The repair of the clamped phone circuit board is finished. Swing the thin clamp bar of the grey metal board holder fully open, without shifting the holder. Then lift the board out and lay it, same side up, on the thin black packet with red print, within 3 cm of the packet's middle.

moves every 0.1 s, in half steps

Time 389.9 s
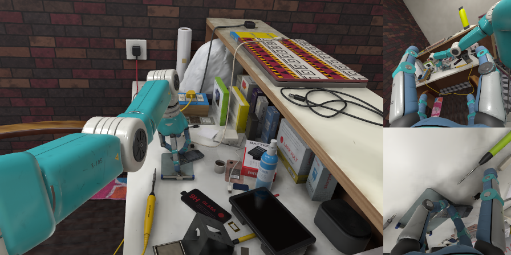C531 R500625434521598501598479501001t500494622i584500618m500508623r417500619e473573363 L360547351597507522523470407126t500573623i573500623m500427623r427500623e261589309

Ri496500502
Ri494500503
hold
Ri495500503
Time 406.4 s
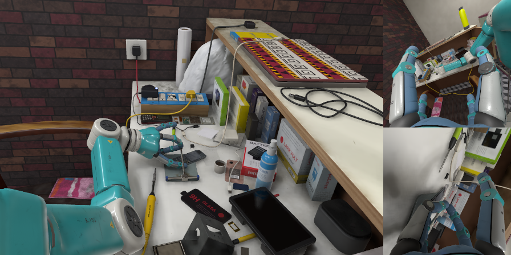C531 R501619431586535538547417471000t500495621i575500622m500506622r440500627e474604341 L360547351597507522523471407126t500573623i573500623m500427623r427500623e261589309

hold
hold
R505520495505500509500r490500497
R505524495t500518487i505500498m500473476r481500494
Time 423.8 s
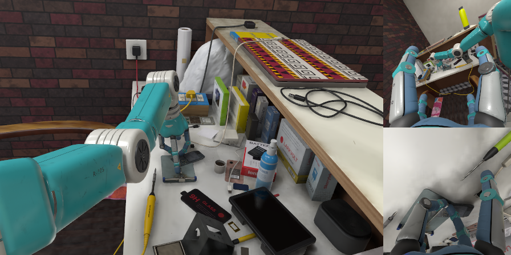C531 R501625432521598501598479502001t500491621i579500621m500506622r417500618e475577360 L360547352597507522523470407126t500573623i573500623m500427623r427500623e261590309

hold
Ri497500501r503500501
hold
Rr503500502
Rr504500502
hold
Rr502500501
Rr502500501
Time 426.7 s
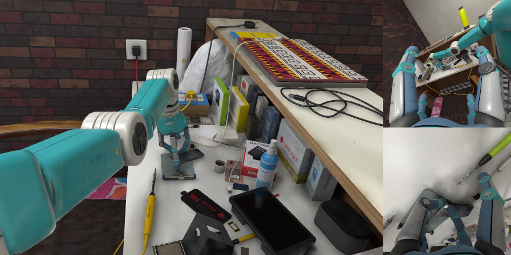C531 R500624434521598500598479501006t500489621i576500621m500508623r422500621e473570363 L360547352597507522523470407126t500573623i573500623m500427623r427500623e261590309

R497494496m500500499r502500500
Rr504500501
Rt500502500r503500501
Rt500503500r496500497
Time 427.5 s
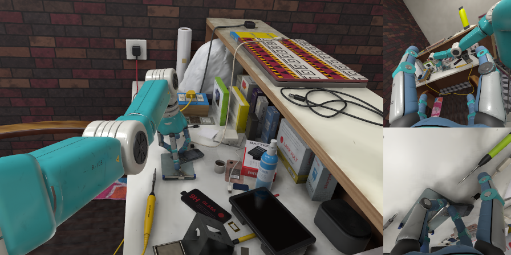C531 R500624434521598501598479502005t500491621i576500621m500510623r427500624e474574362 L360547352597507522523470407126t500573623i573500623m500427623r427500623e261590309

Rr494500494
Rt500500499m500498499
R500494498m500498499r500500499
R502494496r499500500
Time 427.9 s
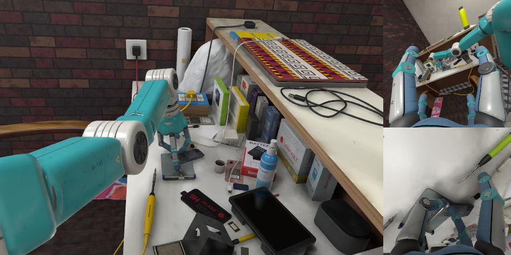C531 R500624434521598501598479502006t500491621i576500621m500510622r423500620e474574362 L360547352597507522523470407126t500573623i573500623m500427623r427500623e261590309

R502494496r502500502
Rm500499499r500500501
Rm500501500
hold
Rm500502501
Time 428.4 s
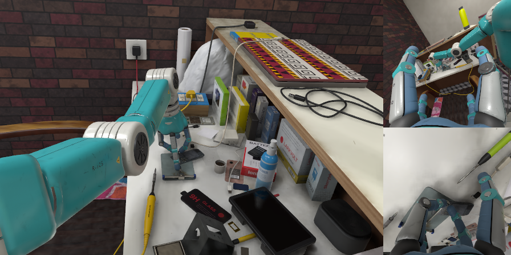C531 R500623434521598501598479502006t500490620i576500621m500510622r423500622e474574362 L360547352597507522523470407126t500573623i573500623m500427623r427500623e261590309

hold
Rt500497501i503500499m500505501r498500499
R500494498t500494502i510500495m500507501r493500496
R500492498t500492502i512500493m500507501r486500491
Rt500495502i511500493
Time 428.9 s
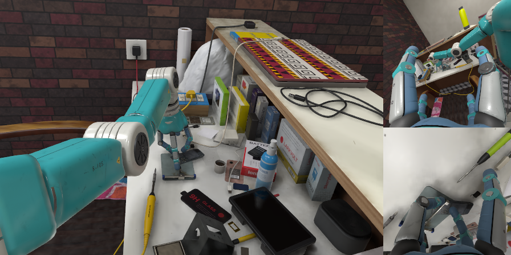C531 R500623433521598501598479502018t500484622i585500617m500516623r414500617e474574362 L360547352597507522523470407126t500573623i573500623m500427623r427500623e261590309

Rt500497501i511500492
Ri508500494r495500496
Ri506500495r496500497
Ri504500497r497500497
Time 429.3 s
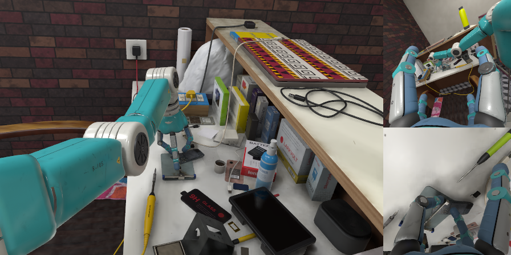C531 R500623433521598501598479502021t500482623i594500610m500517623r407500612e474574362 L360547352597507522523470407126t500573623i573500623m500427623r427500623e261590309

Rr497500497
Rt500504500m500496500r497500497
R498498500t500507497i499500501m500490495r498500499
Rt500503500i499500500m500497500r498500498
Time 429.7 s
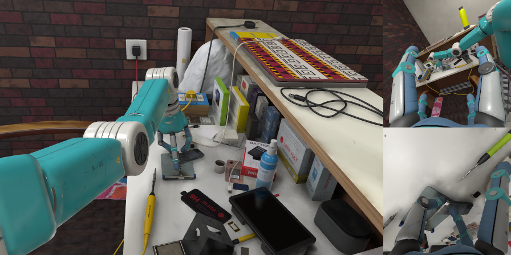C531 R500623434521598501598479502011t500487622i596500609m500512621r404500609e474574362 L360547352597507522523470407126t500573623i573500623m500427623r427500623e261590309

Rt500507497i499500501m500489495r501500501
Rt500514492i497500502m500480488r503500503
Rt500502499i501500499m500497499r498500498
Rt500494504m500509505
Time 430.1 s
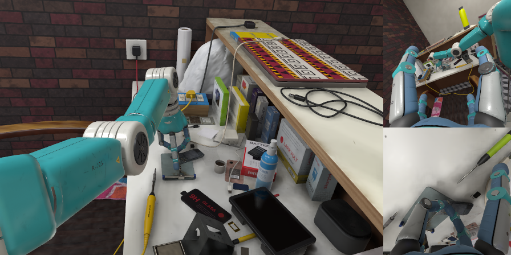C531 R500623434521598501598479502000t500492620i594500610m500504618r406500611e474574362 L360547352597507522523470407126t500573623i573500623m500427623r427500623e261590309

R500498498t500493504
R500502498
R500504498
R500502498
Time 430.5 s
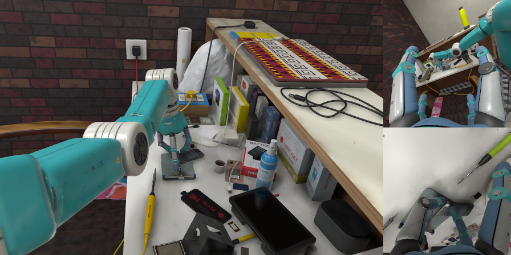C531 R500624434521598501598479502013t500487623i596500609m500513623r404500608e474574362 L360547352597507522523470407126t500573623i573500623m500427623r427500623e261590309

hold
hold
R500500498500502500500t500504500m500495500
R502502498
R502502498t500504501m500494500
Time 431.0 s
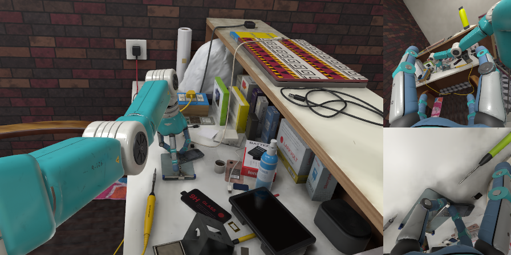C531 R500624434521598501598479501007t500490623i596500609m500511624r404500608e474574362 L360547352597507522523470407126t500573623i573500623m500427623r427500623e261590309

R502502498498500500500t500504501m500494500
Rt500504498m500491495r501500501
R504506499t500514490i497500503m500475482r504500504
Rt500523481i495500504m500465467r505500504
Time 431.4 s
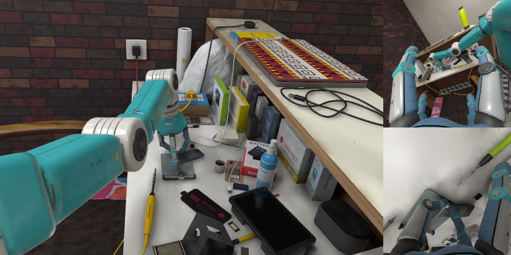C531 R500624434521598501598479501002t500492622i595500610m500508623r405500610e474573363 L360547351597507522523470407126t500573623i573500623m500427623r427500623e261590309

Rt500525479m500464464r505500504
R502502496i495500504m500464465r505500504
Ri495500504m500464466r505500504
Ri494500504r505500504
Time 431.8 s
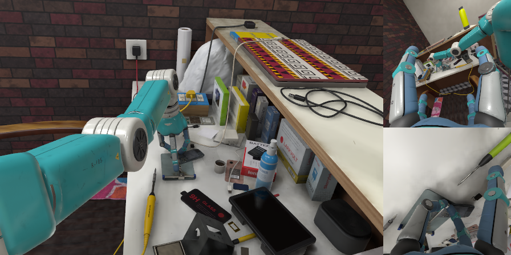C531 R500625434521598501598479501001t500493622i589500614m500508623r411500615e474573363 L360547352597507522523470407126t500573623i573500623m500427623r427500623e261590309

Ri494500504r506500504
Ri494500504r505500503
Ri494500503
Ri494500503r504500502
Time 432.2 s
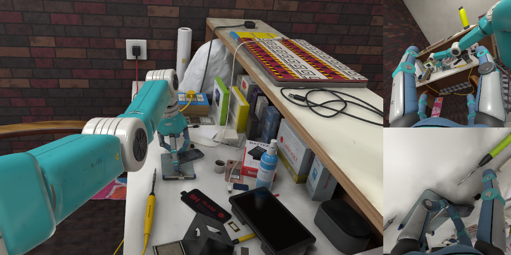C531 R500625434521598501598479501001t500493622i581500619m500508623r417500618e474573363 L360547352597507522523470407126t500573623i573500623m500427623r427500623e261590309

Rr504500502
Ri495500502r504500502
Ri496500502r504500502
hold
Rr504500502
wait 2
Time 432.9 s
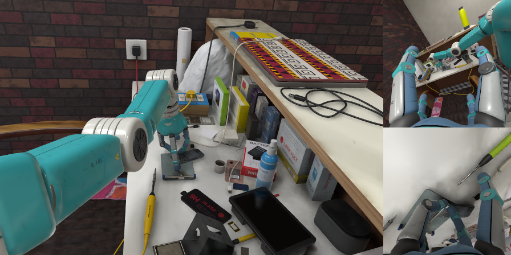C531 R500625434521598501598479501001t500493622i576500622m500508623r424500622e474573363 L360547352597507522523470407126t500573623i573500623m500427623r427500623e261590309

hold
R500502496498500498500
R500502496497500496500
R500502496495500493500
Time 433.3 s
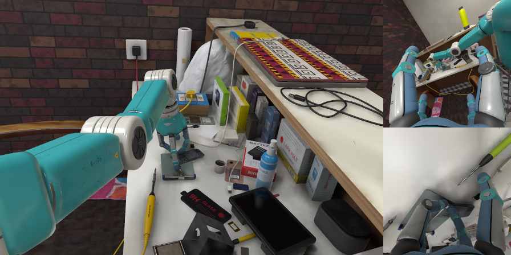C531 R500625434523597500597477501001t500493621i575500622m500508623r424500622e473572363 L360547352597507522523470407126t500573623i573500623m500427623r427500623e261590309

R499502496495498491500
R499504496497498490500
R496504498500498486500
R496506498500496484500
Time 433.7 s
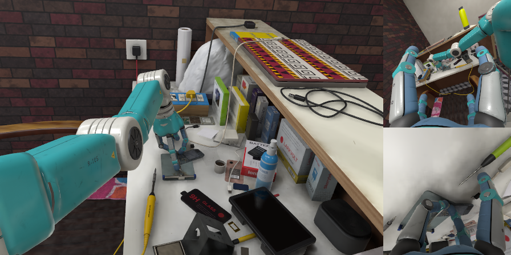C531 R499625434532595499595468503001t500494620i575500622m500509623r424500622e471573363 L360547351597507522523470407126t500573623i573500623m500427623r427500623e261590309

R496506498500496484500t500522482m500463464
R496508498500498484500
R496508498500500482500
R496510498500500482500t500521484
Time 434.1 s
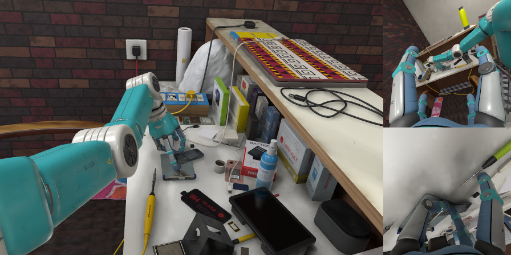C531 R499625434543590500590457503001t500495619i575500622m500510624r424500622e469577362 L360547351597507522523470407126t500573623i573500623m500427623r427500623e261590309

R498510498500500484500
R499510496500500484500t500519486m500461462
R499512496500500482500
R499512496500500482500
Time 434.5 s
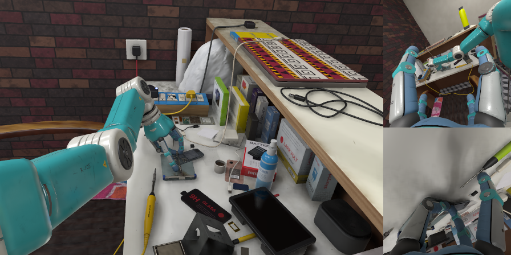C531 R499626434555584501584445502000t500497618i575500622m500511624r424500622e467580361 L360547351597507522523471407126t500573623i573500623m500427623r427500623e261590309

R499512496500498484500t500517488m500460460
hold
R500510496500500498500t500515490m500459459
hold
hold
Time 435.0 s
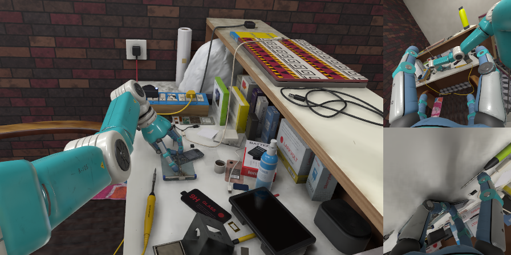C531 R499626434559581501580441503000t500498618i575500622m500511625r424500622e466581361 L360547351597507522523471407126t500573623i573500623m500427623r427500623e261590309

R500512496504500497500
R501512494509500493500t500514491m500459458
R503516494511500493500
R503518492511500493500m500458457
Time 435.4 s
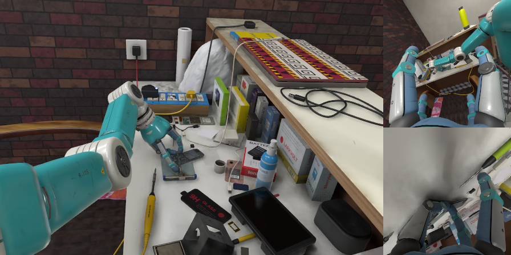C531 R499625434563578504578437501001t500497620i575500622m500511625r423500621e467584359 L360547351597507522523471407126t500573623i573500623m500427623r427500623e261590309

R503520492513500494500t500520483m500460461
R503526492513500494500m500462464
R505532493515500496500m500466468
R505534491521502497500
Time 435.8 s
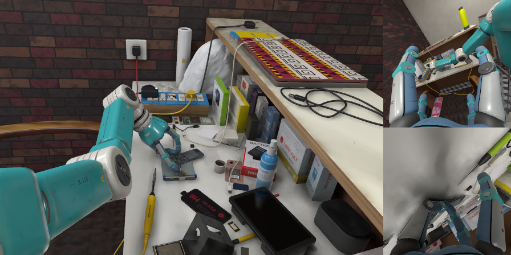C531 R499624433567573508574432498000t500495621i575500622m500506622r423500621e467588357 L360547351597507522523471407126t500573623i573500623m500427623r427500623e261590309

R507540489525502497500
R507544489526502499500e524552455
R507548489524500503500t500522481m500467466
R507550489522500505500
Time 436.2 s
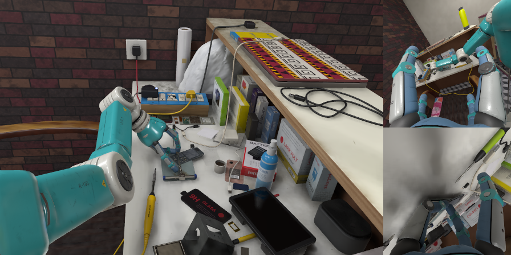C531 R499623433570570511571430494000t500495621i575500622m500505622r423500621e468589355 L360547351597507522523471407126t500573623i573500623m500427623r427500623e261590309

hold
hold
R507548491525502497500
R507546491526504489500
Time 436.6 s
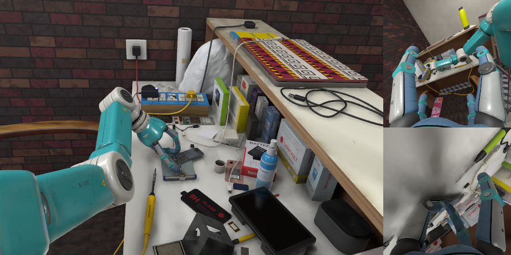C531 R499624433572569511569428494000t500495621i575500622m500505622r423500621e468589356 L360547351597507522523471407126t500573623i573500623m500427623r427500623e261590309

R505544493526504485500
R505542493528504485500
R505540493530504486500
R505540495530504486500
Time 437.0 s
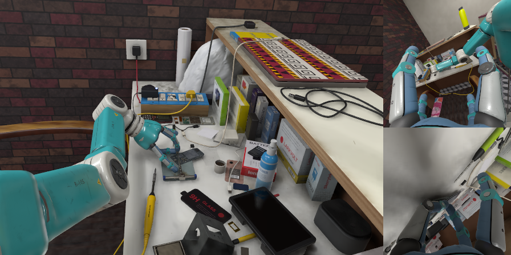C531 R498623433581558511559420490000t500495621i575500622m500505622r422500621e466590356 L360547351597507522523471407126t500573623i573500623m500427623r427500623e261590309

R505538495528504487500
R505536495530504488500
R504536497529502492500
R504536497529502495500
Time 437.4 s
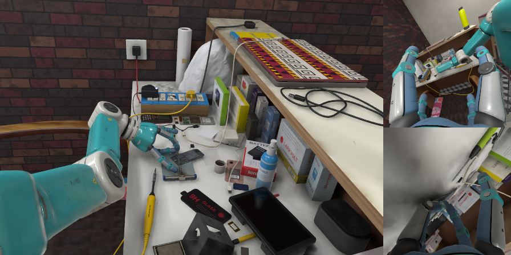C531 R498623433586549512550415486000t500495621i575500622m500505622r422500621e464590356 L360547351597507522523471407126t500573623i573500623m500427623r427500623e261590309

R506536497529502497500
R506536499531502498500
R506536499530502500500
R506538499530502500500
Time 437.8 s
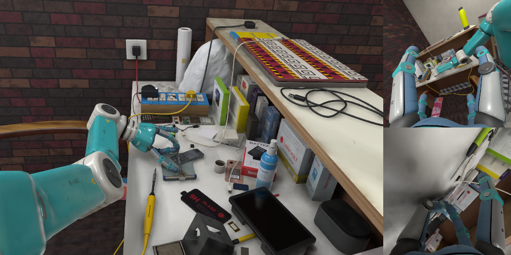C531 R498622433588546513547413483000t500495620i575500622m500505622r421500620e463590356 L360547351597507522523471407126t500573623i573500623m500427623r427500623e261589309

R504538500531502498500
R504538500532502500500
R504536500534502500500
R504536500534502502500
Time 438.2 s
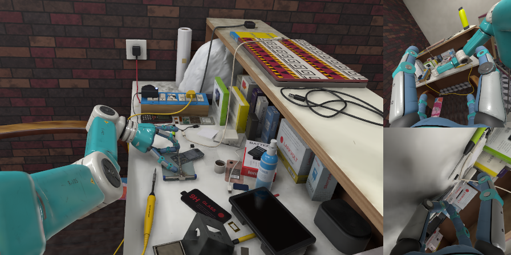C531 R499622433590542513544412480000t500495620i575500622m500505622r421500620e463590356 L360546351597507522523471407126t500573623i573500623m500427623r427500623e261589309

R504538502534502502500
R504536502536502502500
R504536502538502503500
R504538502538502503500
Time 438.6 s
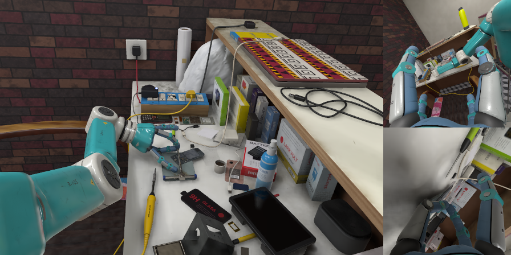C531 R499621433591540514542412476000t500495620i575500622m500505622r421500620e463591355 L360546350597507522523471407126t500573623i573500623m500427623r427500623e261590309

hold
hold
hold
R503538504533500506500
R503536504537500509500
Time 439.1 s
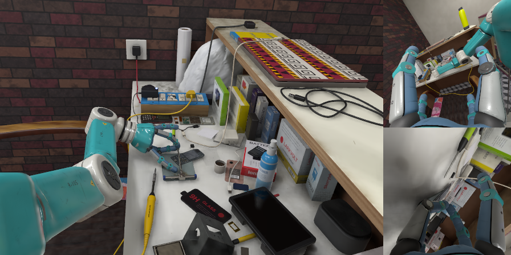C531 R499620433591539514541413474000t500495620i575500622m500505622r420500620e463591355 L360546351597507522523471407126t500573623i573500623m500427623r427500623e261590309

R503534504539500509500
R503534504539500507500
R503534504537500509500
R503534504537500509500
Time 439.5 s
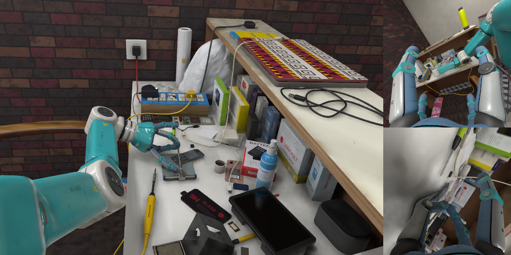C531 R499619433590540517543415470000t500495620i575500622m500505622r420500620e465593353 L360546350597507522523471407126t500573623i573500623m500427623r427500623e261590309

R501534504537500509500
R502534502535500508500
R502534502535500510500
R502534502535500510500
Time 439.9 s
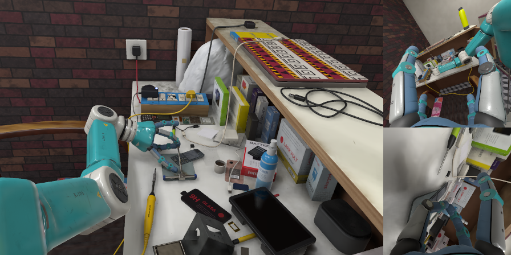C531 R499618432589540520545417466000t500495620i575500622m500505622r420500620e467595351 L360546351597507522523471407126t500573623i573500623m500427623r427500623e261589309

R502534502535500510500
R502534502535500510500
R502532502535500510500
R502532500535500510500
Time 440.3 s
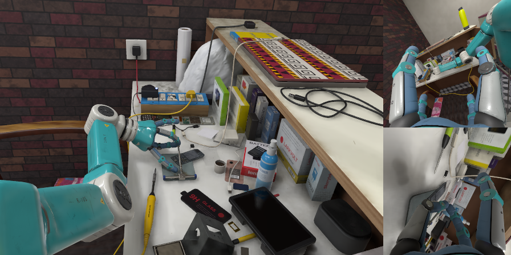C531 R499617432588541523547421462000t500495620i575500622m500505622r419500619e469597349 L360546350597507522523471407126t500573623i573500623m500427623r427500623e261589309

R502532500535500510500
R502532500533500510500
R502532502531502510500
R502532502529502510500
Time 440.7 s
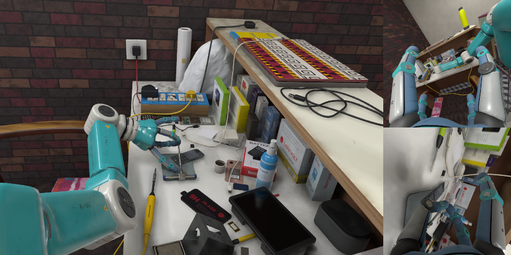C531 R499616431587542527550424457000t500495620i575500622m500505622r419500619e470599348 L360546351597507522523471407126t500573623i573500623m500427623r427500623e261589309

R502532500
R502530500527500507500
R502530500
R502528500525502507500
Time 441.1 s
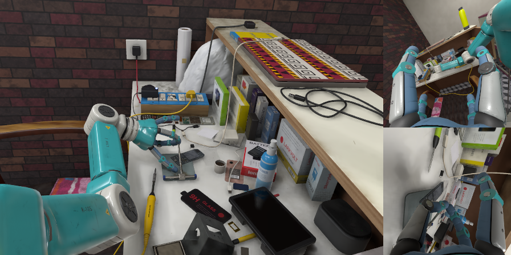C531 R499615431586542529551427454000t500495620i575500622m500505622r419500619e471600346 L360546351597507522523471407126t500573623i573500623m500427623r427500623e261589309

hold
hold
hold
R502528502
R502526500
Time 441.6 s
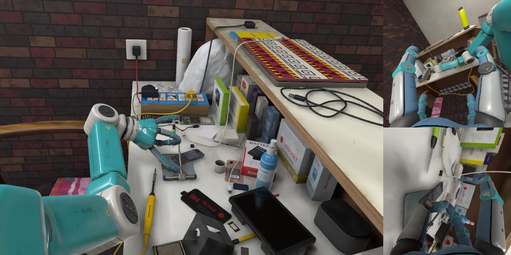C531 R499615431586542529551428453000t500495620i575500622m500505622r419500619e472601346 L360546351597507522523471407126t500573623i573500623m500427623r427500623e261589309

R502524500522502505500
R502520498
R502518498520500504500
R502516498
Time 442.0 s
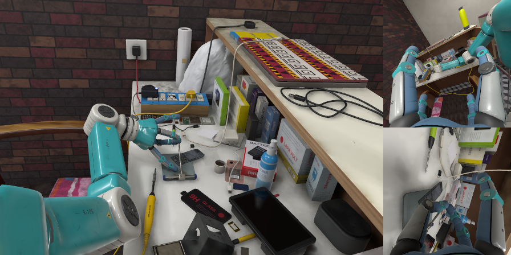C531 R499614430586541531551430450000t500495620i575500622m500505622r420500620e472601345 L360547351597507522523471407126t500573623i573500623m500427623r427500623e261589309

R502514498520502502500
R502512496522502503500
R502508496520502502500
R502506496518502502500
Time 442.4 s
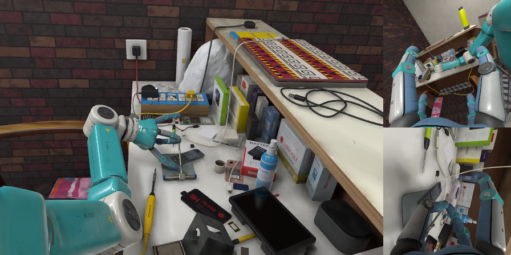C531 R499613430586540532551434445000t500495620i575500622m500505622r424500622e473602344 L360547351597507522523471407126t500573623i573500623m500427623r427500623e261589309

R502506496518502500500
R502504496516502500500
R502504496514502502500
R502504496514502502500
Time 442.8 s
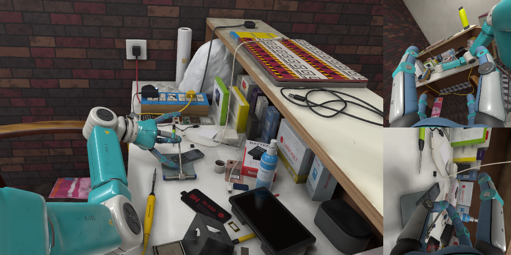C531 R500613430586537534551438440000t500495620i575500622m500505622r426500623e473603342 L360547351597507522523471407126t500573623i573500623m500427623r427500623e261589309

R501502494514502502500
R501502494514500502500
R501502494514502502500
R501502494514502502500
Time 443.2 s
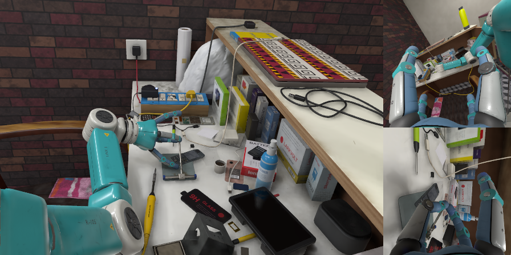C531 R500612429586535536551442436000t500495620i575500622m500505622r427500623e474605341 L360547351597507522523471407126t500573623i573500623m500427623r427500623e261589309

R501502494514502502500
R501500494514502502500
R501500494514502502500
R500500496514502502500
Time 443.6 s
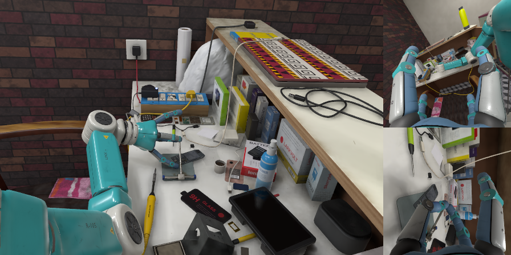C531 R500611428586533538550448431000t500495620i575500622m500505622r428500623e474606339 L360547351597507522523470407126t500573623i573500623m500427623r427500623e261589309

hold
hold
hold
R500502496508500503500
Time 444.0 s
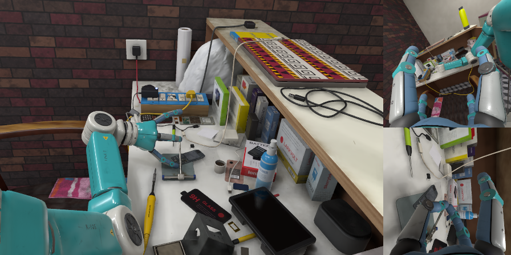C531 R500611428587532538550450429000t500495620i575500622m500505622r428500623e474606339 L360547351597507522523470407126t500573623i573500623m500427623r427500623e261589309

R500500496512500503500
R500500496514500502500
R500500496514502502500
R499500496514502502500e507504493
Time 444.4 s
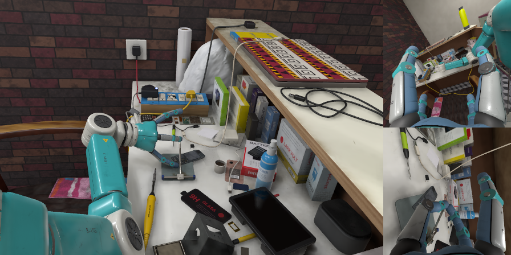C531 R500610428586530540550456426000t500494620i575500622m500505622r428500624e474607338 L360547351597507522523471407126t500573623i573500623m500427623r427500623e261589309

R499500494514500502500
R501500494512500503500
R501500494512502503500
R500500496514502502500
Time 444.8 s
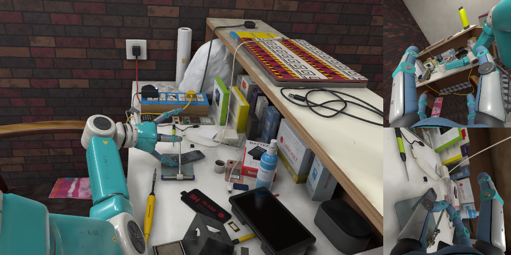C531 R500610427586528542551462423000t500494621i575500622m500505622r429500624e475608336 L360547351597507522523470407126t500573623i573500623m500427623r427500623e261590309

R500500496514500502500
R499500496514500502500
R499500494512500501500
R500500496508500503500
